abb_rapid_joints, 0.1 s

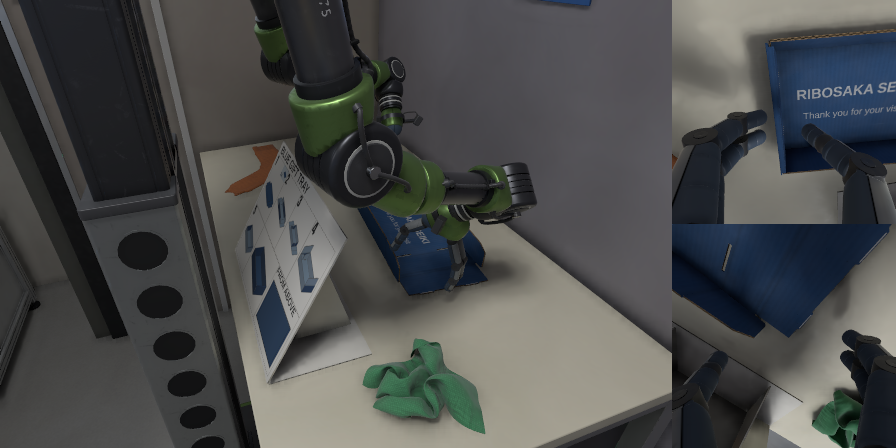R joints -13 5 67 49 -102 67, 360 -41 82, -26 16 -95, 56 -78 -28, 118, tips 0 -68 145, 12 67 147, -12 67 147. L joints 29 14 67 32 -109 49, 466 367 114, 1 -4 -100, -24 -97 4, 36, tips 0 27 146, 12 -26 146, -12 -26 146. Torso joints 842. Base. Camera 0 -667 625, 23 81 -53, 95 -30 -4
T_ROB_R: MoveAbsJ [-13.3,5.1,67.4,48.7,-102.5,66.7], vmax, fine, tool0;
T_ROB_R: g_MoveTo 118.3;
T_ROB_R: Set_thumb [0.0,-68.4,145.4];
T_ROB_R: Set_index [11.5,66.9,146.7];
T_ROB_R: Set_middle [-11.5,67.1,146.8];
T_ROB_L: MoveAbsJ [29.2,13.7,66.9,31.9,-108.8,48.9], vmax, fine, tool0;
T_ROB_L: g_MoveTo 35.8;
T_ROB_L: Set_thumb [0.0,27.2,145.6];
T_ROB_L: Set_index [11.5,-25.6,146.4];
T_ROB_L: Set_middle [-11.5,-25.8,146.5];
Set_torso [842.0];
Set_base [0.0,0.0,0.0];

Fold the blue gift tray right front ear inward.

T_ROB_R: MoveAbsJ [-14.8,2.6,72.7,47.6,-100.5,70.1], vmax, fine, tool0;
T_ROB_R: g_MoveTo 119.6;
T_ROB_R: Set_thumb [0.0,-68.5,145.5];
T_ROB_R: Set_index [11.5,67.2,146.8];
T_ROB_R: Set_middle [-11.5,67.6,146.7];
T_ROB_L: MoveAbsJ [25.1,14.5,66.2,27.7,-110.6,41.4], vmax, fine, tool0;
T_ROB_L: g_MoveTo 36.0;
T_ROB_L: Set_thumb [0.0,26.8,145.6];
T_ROB_L: Set_index [11.5,-25.8,146.3];
T_ROB_L: Set_middle [-11.5,-25.3,146.9];
Set_base [0.0,-0.1,0.0];
